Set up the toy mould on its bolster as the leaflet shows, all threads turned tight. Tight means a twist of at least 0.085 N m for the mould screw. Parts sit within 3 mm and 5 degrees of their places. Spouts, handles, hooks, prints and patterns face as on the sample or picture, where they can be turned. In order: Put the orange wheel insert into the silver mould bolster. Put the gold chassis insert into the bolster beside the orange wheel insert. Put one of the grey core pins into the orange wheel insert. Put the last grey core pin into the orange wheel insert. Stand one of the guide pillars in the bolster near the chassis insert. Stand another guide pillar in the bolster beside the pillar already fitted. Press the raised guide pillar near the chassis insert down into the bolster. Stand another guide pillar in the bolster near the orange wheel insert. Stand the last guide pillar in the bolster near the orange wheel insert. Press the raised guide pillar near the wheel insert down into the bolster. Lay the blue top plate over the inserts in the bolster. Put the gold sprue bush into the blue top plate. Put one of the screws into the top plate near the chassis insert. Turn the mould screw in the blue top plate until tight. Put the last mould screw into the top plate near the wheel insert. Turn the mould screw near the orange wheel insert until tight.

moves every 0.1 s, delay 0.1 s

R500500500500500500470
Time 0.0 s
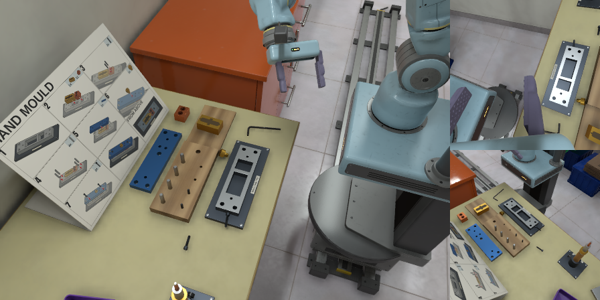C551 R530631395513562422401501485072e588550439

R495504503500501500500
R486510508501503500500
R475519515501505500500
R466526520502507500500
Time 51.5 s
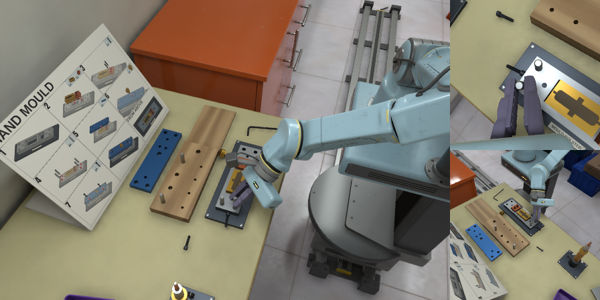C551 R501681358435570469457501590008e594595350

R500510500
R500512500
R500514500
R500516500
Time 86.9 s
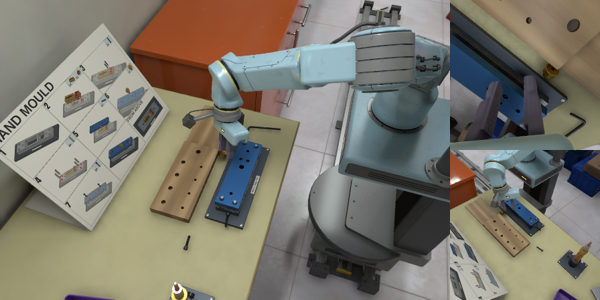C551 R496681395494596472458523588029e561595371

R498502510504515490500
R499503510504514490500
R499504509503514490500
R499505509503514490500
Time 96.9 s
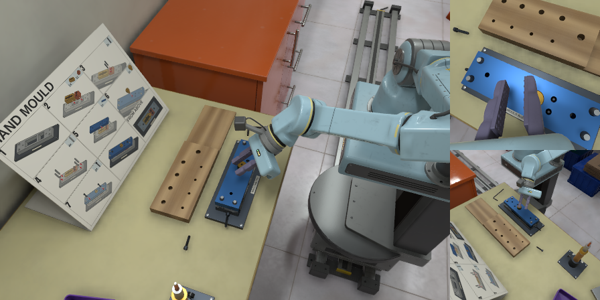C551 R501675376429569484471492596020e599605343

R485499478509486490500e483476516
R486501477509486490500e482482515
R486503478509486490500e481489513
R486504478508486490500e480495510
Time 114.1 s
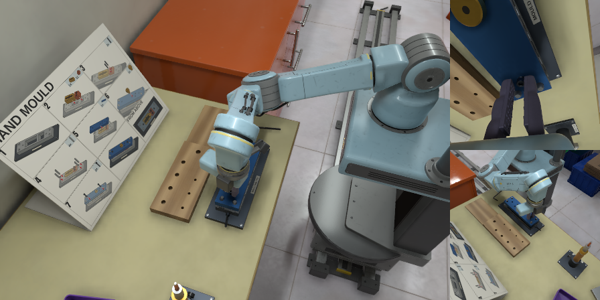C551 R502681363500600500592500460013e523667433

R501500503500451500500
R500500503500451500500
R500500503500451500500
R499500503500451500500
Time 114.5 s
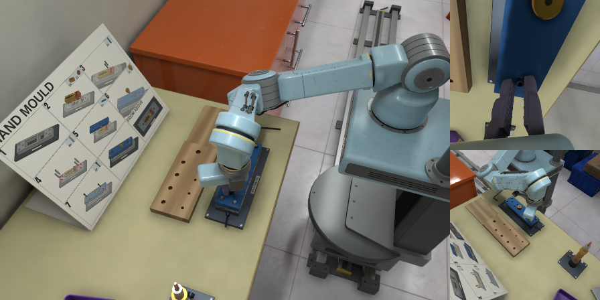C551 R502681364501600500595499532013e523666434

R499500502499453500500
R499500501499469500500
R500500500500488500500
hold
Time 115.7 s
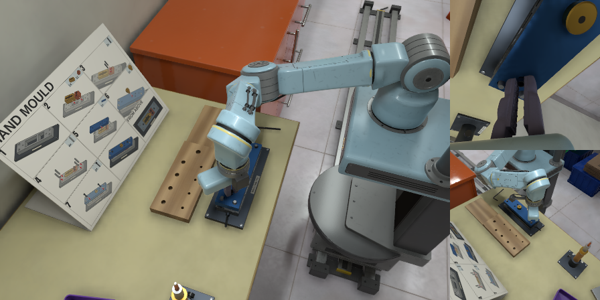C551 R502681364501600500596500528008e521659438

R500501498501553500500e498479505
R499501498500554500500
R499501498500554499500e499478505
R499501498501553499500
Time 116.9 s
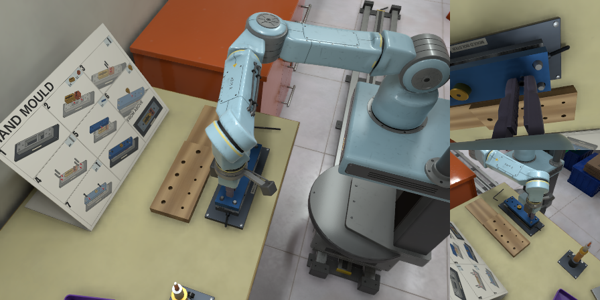C551 R500681363500600500448500415007e522627441

R499501501500553499500
R499501502500549500500e505478497
R500501502501545500500
R500501502501545500500e504485497
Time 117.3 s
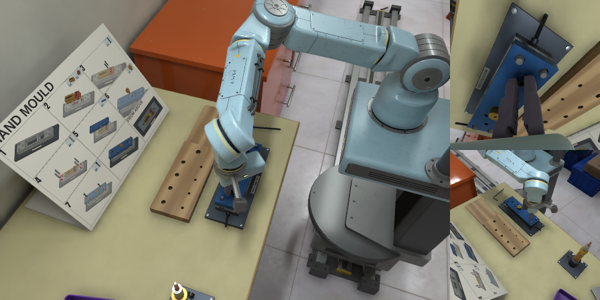C551 R500681364500600500403500474007e525616440

R500501502500549500500
R501501502500552500500e507479494
R501502502501553500500
R502502502501553499500
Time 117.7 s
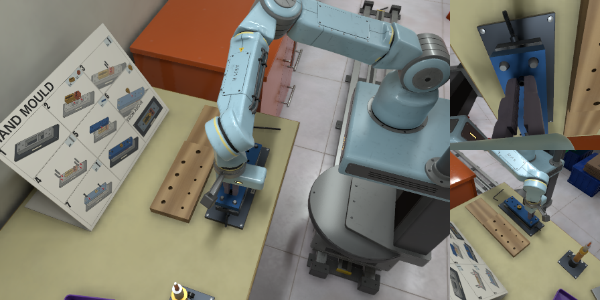C551 R500681364500600500411500547007e528608437

R502502501501553499500e509478488
R502502501501552500500
R503502501501553500500e511479487
R503502500501553500500
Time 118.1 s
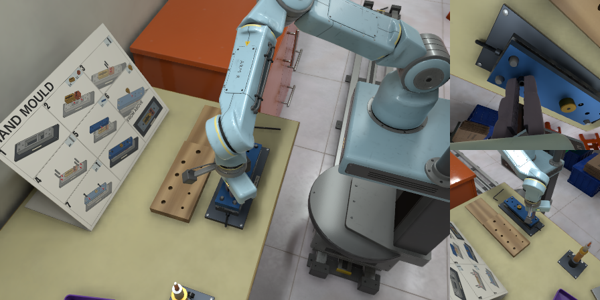C551 R501681365500600500471500596007e532598432

R503502500501553500500
R503502499501553500500e511482483
R503502499501554500500
R502502499501543499500
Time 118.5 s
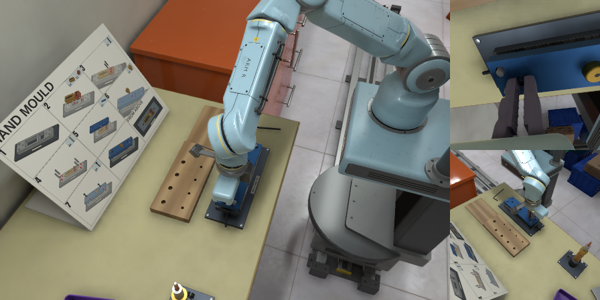C551 R501681365500600500549500587007e538589425

R502502499501522499500
hold
hold
R502501501500499500510
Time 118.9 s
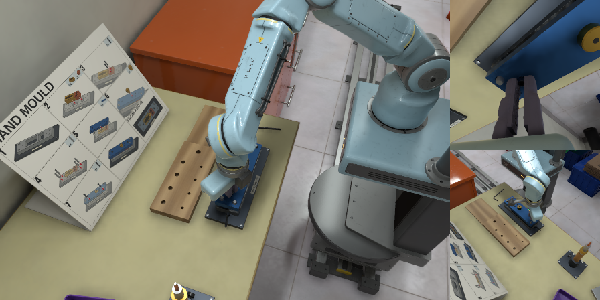C551 R501681364500600500573500568007e539588422

R502501501500496500506e496505508
R501501502500480500500e489514516
R499501502500462500500
R499500501500452500500
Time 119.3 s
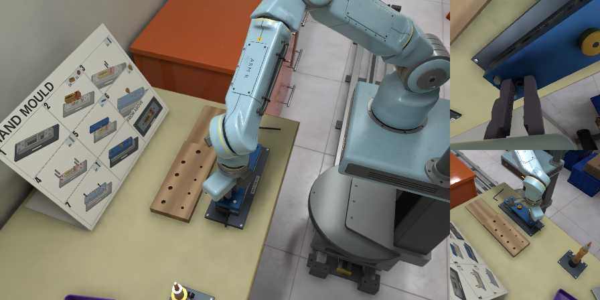C551 R502682365500600500558500582013e536592428

R498500500500446500500e487522517
R496501501500443500500
R496501501500442500500e486527516
R497500499499441500500e487527514
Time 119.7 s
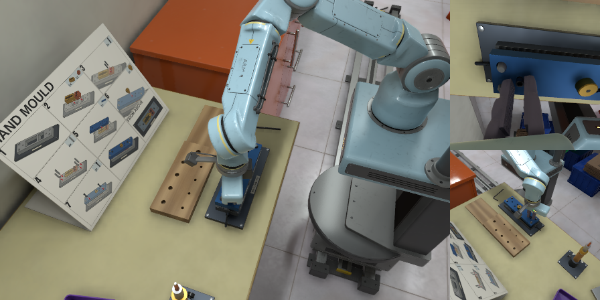C551 R501682365500600500480500598013e530602435

R497500498499442499500e488528512
R498500498500442500500
R498500497500443500500e491527507
R499500497500446500500
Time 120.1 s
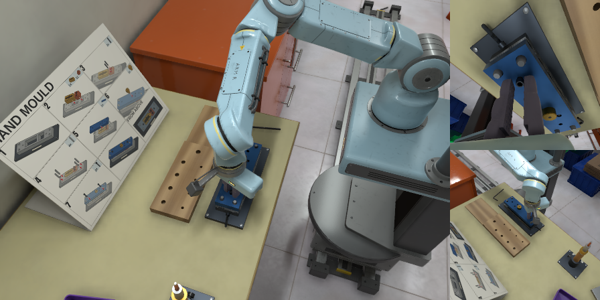C551 R500682365500600500412500547013e526613439

R499501497500452500500
R500500497500455500500
R500501498500451500500e495521502
R501500497500445500500e494527502
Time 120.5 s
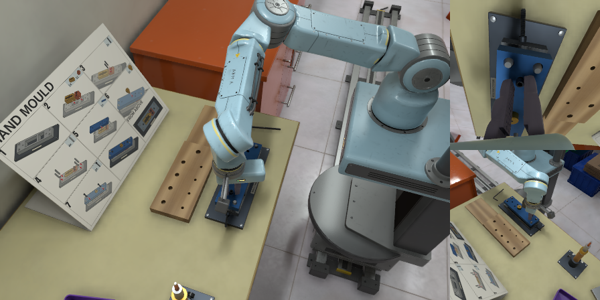C551 R499682363501600500403501476013e523622440

R502500497500443500500
R502500497500443500500e496528501
R503501498499442500500
R503501499499441500500e497529500
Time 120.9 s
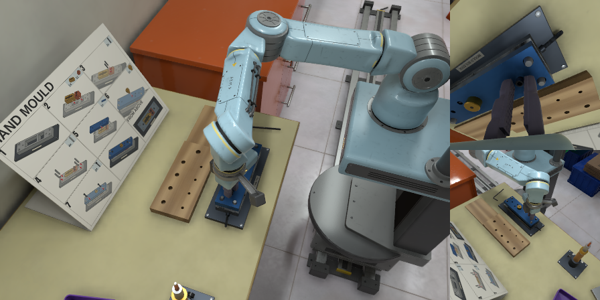C551 R500682362501600500454500411013e521634441

R503500500500442501500e498527499
R503500500500442501500e498528495
R503500500500442500500
R503501501500442500500e500526495
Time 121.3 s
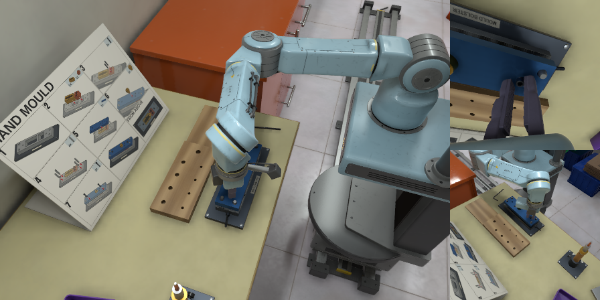C551 R501681362501600500539500408013e521646440

R503501502500442500500
R502500502500441500500e502528496
R502499503499442501500
R501501503499442500500e503525495
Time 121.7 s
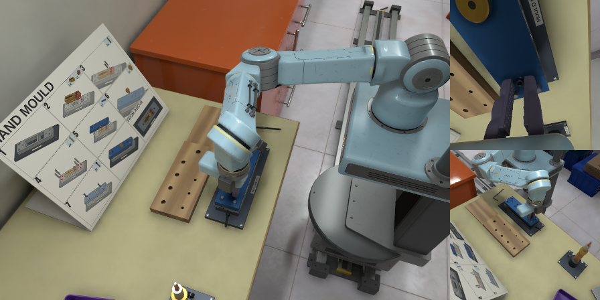C551 R502682363501600500596499471013e521657438

R500500504500441500500
R499501503500443501500
R499501502500462501500e502513495
R500501501500485500500
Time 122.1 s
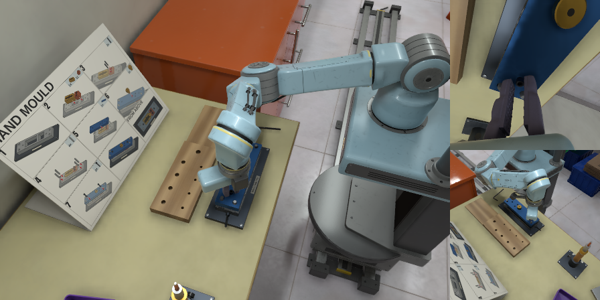C551 R502682364500600500586500551013e522664436

R500500500
hold
R500500500500501500486
R500500499
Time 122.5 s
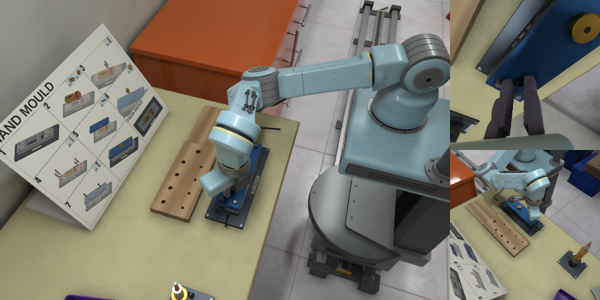C551 R502682365500600500582500557013e522665435

R499499499500501500500
R500499498500516500500e498489503
R500499498500537500500
R500499498500549500500e497479507
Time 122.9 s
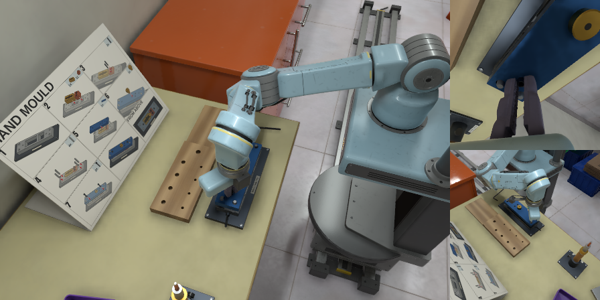C551 R502682364500600500591500541008e522661437

R500499498500553500500
R499499498500555499500e498477507
R499499498501554499500
R499499498501555500500e499475505
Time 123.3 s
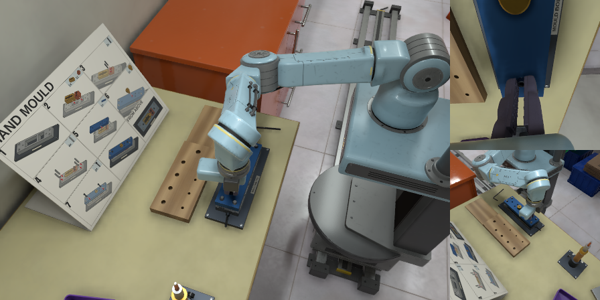C551 R502682363501600500593499464008e521651440

R498499498501556500500
R498499499501555500500e500475502
R498500499501554500500
R498500499500554500500e502472503
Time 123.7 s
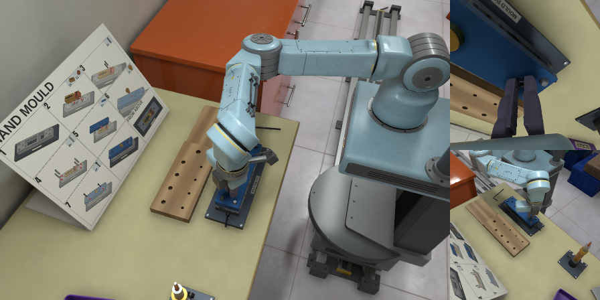C551 R501682363501600500537500407008e521640441

R498500500500555500500e502474501
R498500500501555499500
R498500501501556499500e504473500
R499500501501555500500
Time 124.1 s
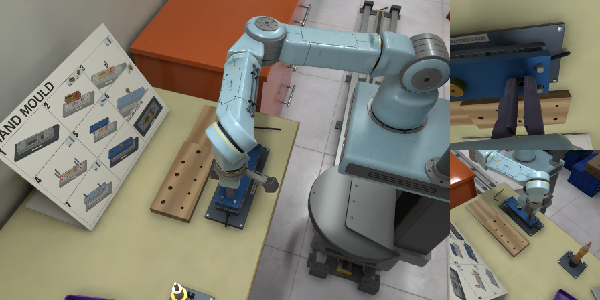C551 R500682363501600500457500410008e522629441

R499500501500554500500e505474498
R499500502500552500500
R500500502500548500500e505479497
R500500502500546500500e504485498
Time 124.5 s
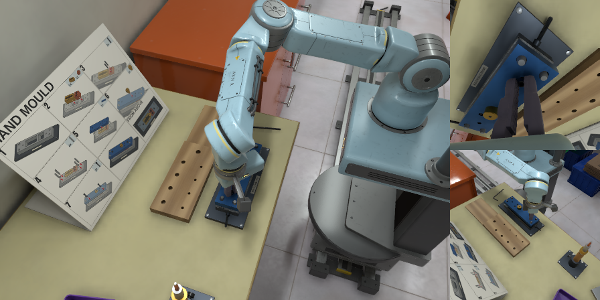C551 R500682364500600500406500467008e524618440

R501500502500549499500e505483497
R501500502501553499500e507478494
R502500502501553500500
R502500501501555500500e509475491
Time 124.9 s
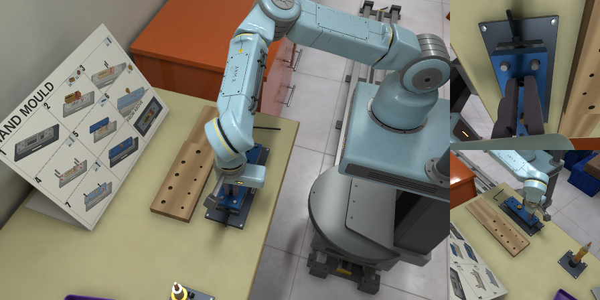C551 R500682364501600500409501540008e527609437

R502500501500555500500
R503500501500555500500
R503500500501554500500e512477486
R502500500501555499500
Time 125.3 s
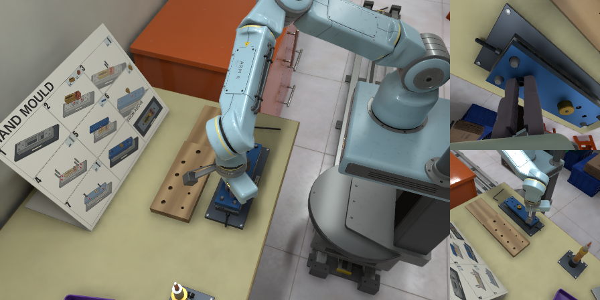C551 R501682365500600500468500595008e532598432

R502500499500554500500
R502500499501554500500e512481483
R502500499501554500500
R502500498501550500500
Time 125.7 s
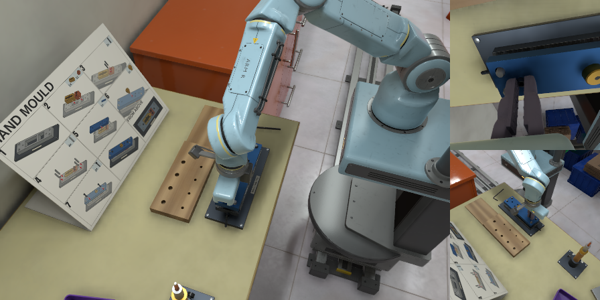C551 R501682365501600500547500588008e537590425

R501500499501529500500
R500500499500510500500
R500500499500501500500
hold
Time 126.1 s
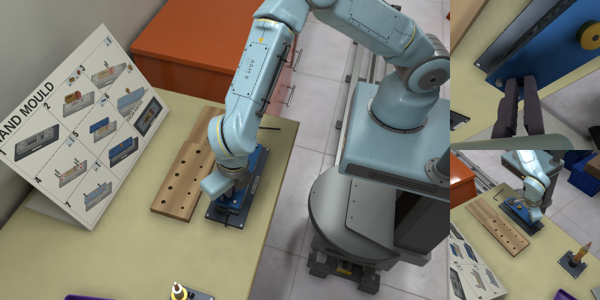C551 R502682364501600500576500565008e539587422

R500499500500500500510
R501499500500499500505e498502504
R502499501500495500500e495506510
R500500502500478500500e490512516
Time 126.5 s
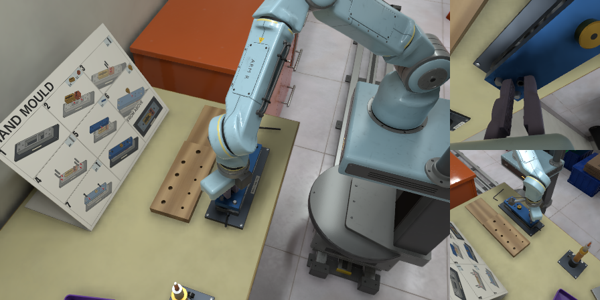C551 R502681364501600500574499567013e538588424

R498501502500461500500
R498501501499452500500
R498501501499445500500e487522519
R497500501499442500500
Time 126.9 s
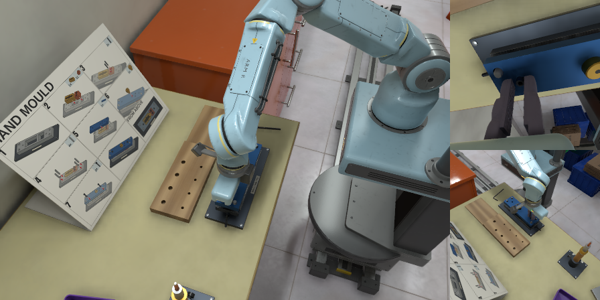C551 R501682365500600500515500599013e533596431

R496500500500442500500e486527517
R497500499500442500500e487528514
R497501499499441500500
R498500498499441500500e489528510
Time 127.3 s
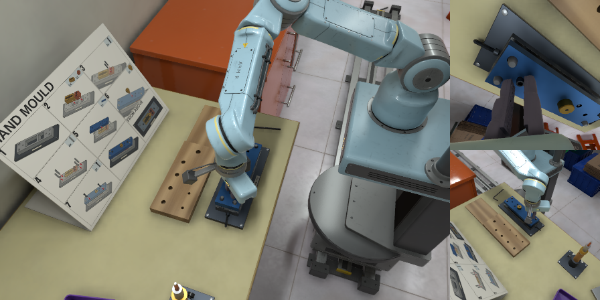C551 R500682365500600500433500575013e528607438

R498500497500442500500
R498501498500446500500
R499500497500451500500
R499500498500455500500
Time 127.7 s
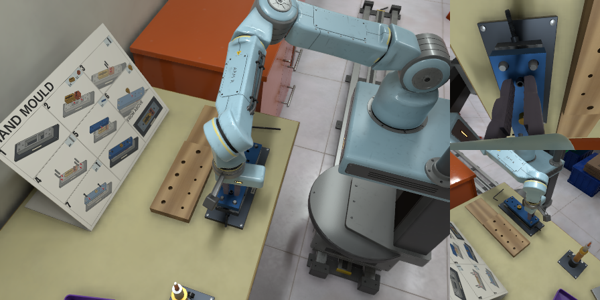C551 R499682364500600500400500504013e524617440

R501501497500450500500e494525502
R501500497500445500500
R501500497500443500500e495528501
R502500497500442500500
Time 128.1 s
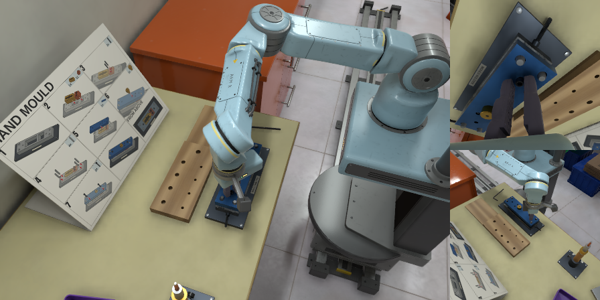C551 R500682363501600500428501431013e522628441

R503501498500441500500e496531499
R504500498499441500500
R503501499499442500500e498528499
R503500500500441501500e498528497
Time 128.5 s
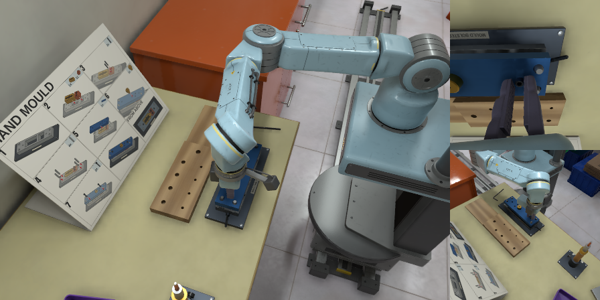C551 R501682362501600500507500400013e521640440

R503500501500441501500
R503500501500442500500e500525495
R503500502500442500500
R502501502500441500500e502527496
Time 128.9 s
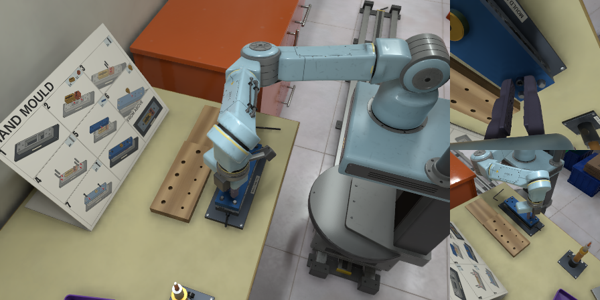C551 R502682363501600500582499443013e521652439

R501500503499442500500
R501501503499442500500e503525495
R500500504500442501500
R500500503500443501500e503520493
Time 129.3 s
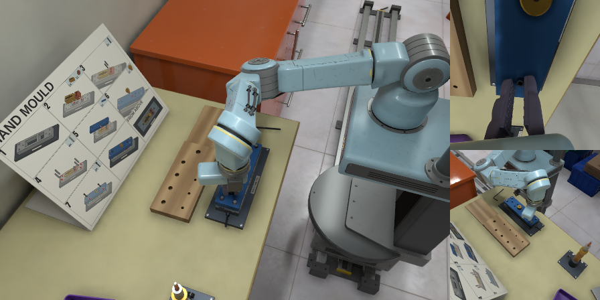C551 R503682364501600500597499526013e522662437

R499501502500463500500
hold
R500500500500498500500
hold
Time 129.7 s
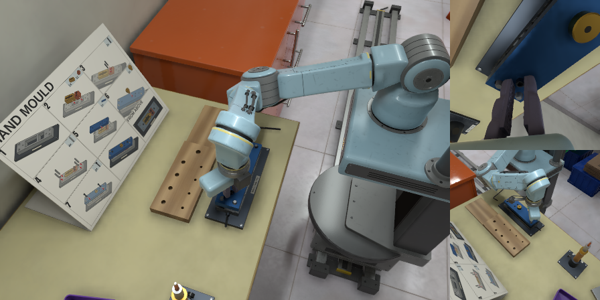C551 R502682364501600500583499556013e522665435

R500500500500501500487
R500500500
R499500499500503500500e499495500
R500500498500519500500e498488504
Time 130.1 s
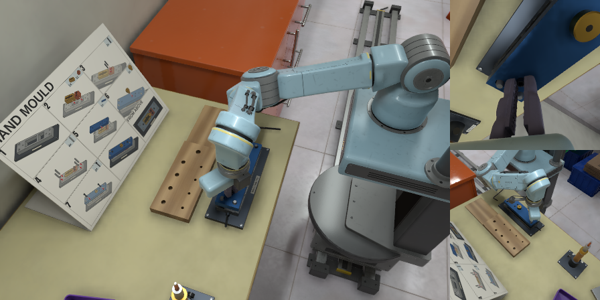C551 R502682364500600500584500555009e522664435

R500500498500538500500
R500500498500549500500e497480507
R500500498500553500500
R500500498501554499500e498477506
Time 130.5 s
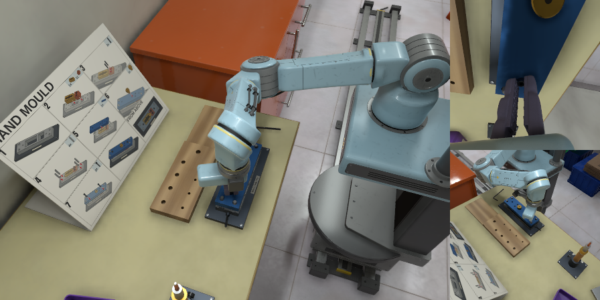C551 R502682364500600500600500491008e521656439

R499500498501555499500
R499500498501555499500e499476504
R499500498500554500500
R499500499501554500500e500474502
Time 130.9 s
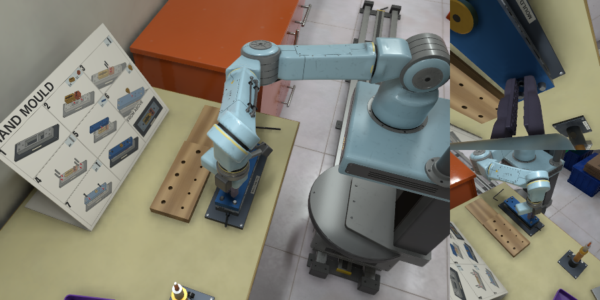C551 R502682363500600500561500421008e521646440

R498500499501554499500
R498500499500555499500e501475500
R498500500500555500500
R499500500501555500500e503474500
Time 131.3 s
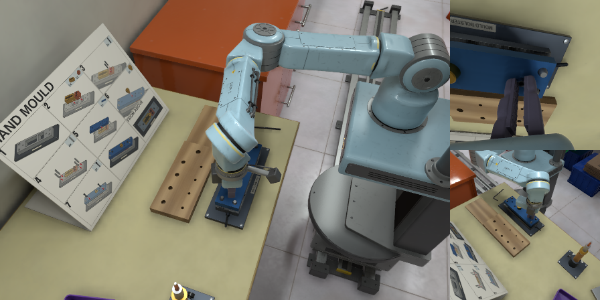C551 R501682363500600500484500401008e521634441

R499500501501555500500
R499500501500554499500e504475499
R500500501500554499500
R500500501500551499500e505476497
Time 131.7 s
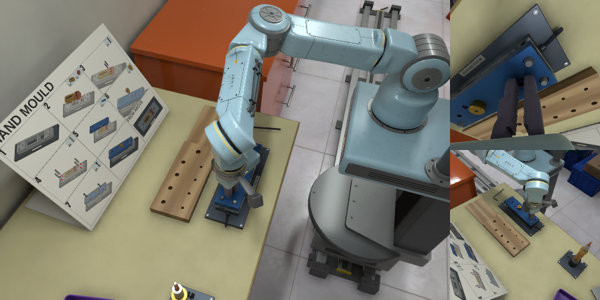C551 R500682363500600500417500444008e523623441

R501500501500547500500
R501500501501546500500e504485497
R501500501501549499500
R502500501500553499500e507479495
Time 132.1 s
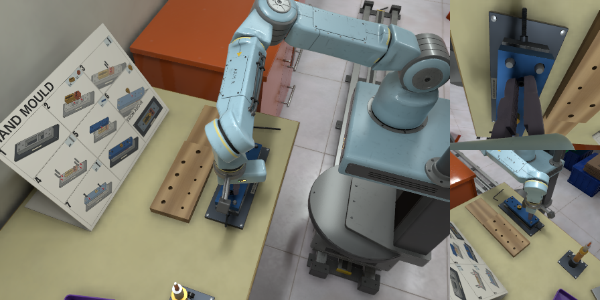C551 R500682364500600500401500513008e525614439

R502500501500554500500
R503501501500554500500e509476492
R503501501500554500500
R503501500501555500500e511476489
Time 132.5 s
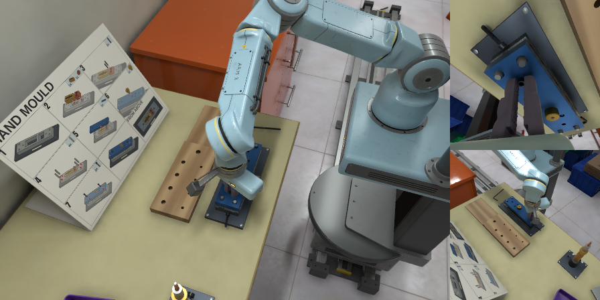C551 R500682365500600500441500581008e529604435

R503500500501555499500
R503500500501554499500
R503500499501554500500e512479484
R503500499501555500500
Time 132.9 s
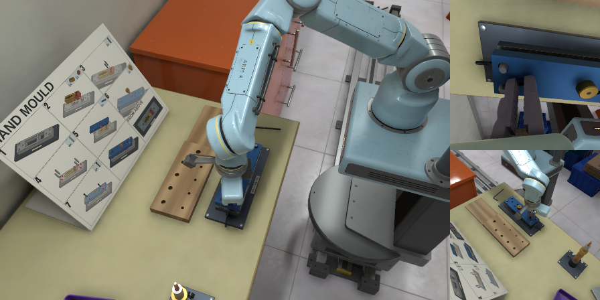C551 R501682365501600500519500598008e534594429

R502500498501555500500
R502500498501547500500
R501500499501527500500
R501500499
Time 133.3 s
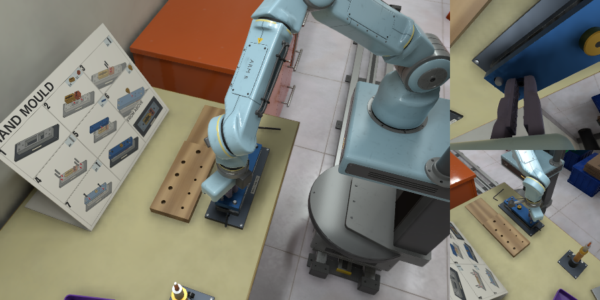C551 R502682364501600500575500566008e539588422

hold
hold
R501500500500499500510e498503505
R502500501500496500505e495506510
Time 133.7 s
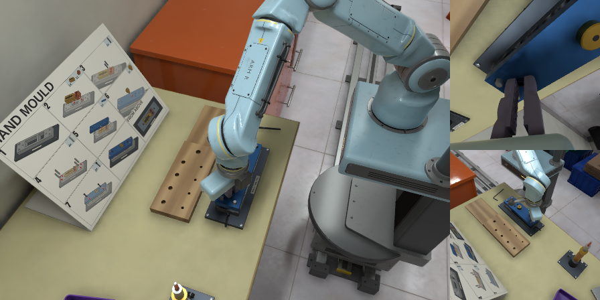C551 R502682364500600500575500566009e539588422

R501500501500480500500e490512516
R499500502499463500500
R498501502499452500500
R498501501500445500500e487522518
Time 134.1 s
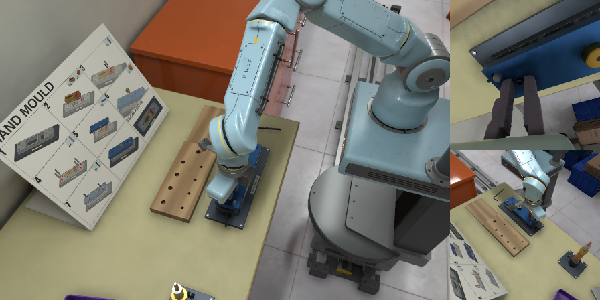C551 R502682365500600500537500593013e534594429

R497501500500442500500
R496500501499442500500e487526517
R497499500499441500500e487528515
R497500499500442500500
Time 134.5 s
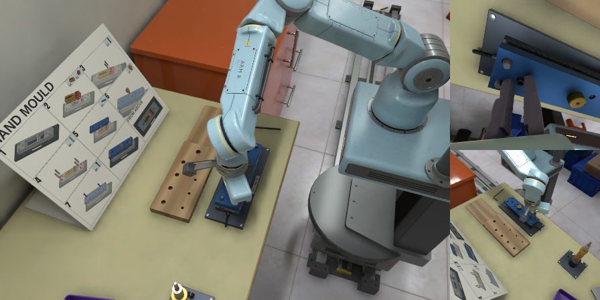C551 R500682365500600500453500588013e529605437

R497501497500441500500e489529508
R498501497500441500500
R498501498500444500500
R500500497500451500500
